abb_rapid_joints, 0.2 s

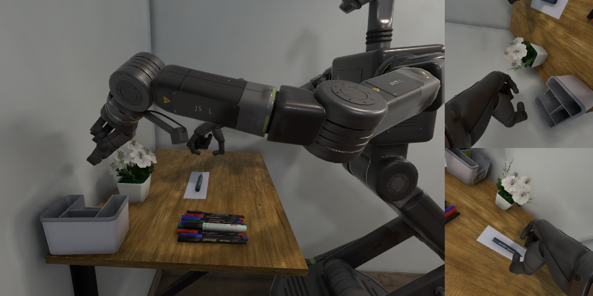R joints 65 5 -62 95 22 -99 62, 524 51 850, 0 0 -100, 100 3 0, 22, tips 17 21 107, 17 73 107, 6 44 74, -10 41 66, -21 39 59. L joints 80 40 -57 54 96 -58 -98, 725 315 916, 66 12 -74, -10 99 7, 12, tips 17 -28 107, 17 -66 108, 7 -43 74, -10 -40 66, -21 -39 60. Torso joints 221. Camera 460 786 1087, 2 -96 -27, -100 -3 3
T_ROB_R: MoveAbsJ [64.9,5.3,-61.7,94.9,22.0,-98.9,62.2], vmax, fine, tool0;
T_ROB_R: g_MoveTo 21.7;
T_ROB_R: Set_thumb [16.8,21.4,106.7];
T_ROB_R: Set_index [16.7,72.6,107.4];
T_ROB_R: Set_middle [6.3,43.6,74.0];
T_ROB_R: Set_ring [-10.1,40.7,66.2];
T_ROB_R: Set_little [-21.2,38.6,59.4];
T_ROB_L: MoveAbsJ [80.2,40.0,-57.0,54.3,95.5,-57.7,-97.9], vmax, fine, tool0;
T_ROB_L: g_MoveTo 11.7;
T_ROB_L: Set_thumb [17.5,-28.0,106.6];
T_ROB_L: Set_index [17.3,-66.1,108.3];
T_ROB_L: Set_middle [6.5,-43.4,74.4];
T_ROB_L: Set_ring [-10.1,-39.9,65.8];
T_ROB_L: Set_little [-21.2,-38.8,59.5];
Set_torso [221.0];

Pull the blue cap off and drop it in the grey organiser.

T_ROB_R: MoveAbsJ [66.5,5.8,-62.5,96.5,24.0,-100.5,63.7], vmax, fine, tool0;
T_ROB_R: g_MoveTo 22.0;
T_ROB_R: Set_thumb [16.5,20.7,106.7];
T_ROB_R: Set_index [16.6,72.7,107.5];
T_ROB_R: Set_middle [6.3,43.6,74.1];
T_ROB_R: Set_ring [-10.2,40.7,66.4];
T_ROB_R: Set_little [-20.9,38.6,59.4];
T_ROB_L: MoveAbsJ [80.6,41.4,-57.0,56.9,95.4,-58.3,-96.0], vmax, fine, tool0;
T_ROB_L: g_MoveTo 12.3;
T_ROB_L: Set_thumb [17.3,-27.6,106.4];
T_ROB_L: Set_index [17.7,-66.5,108.4];
T_ROB_L: Set_middle [6.5,-43.5,74.6];
T_ROB_L: Set_ring [-10.2,-39.9,65.8];
T_ROB_L: Set_little [-21.5,-38.8,59.5];
Set_torso [220.0];
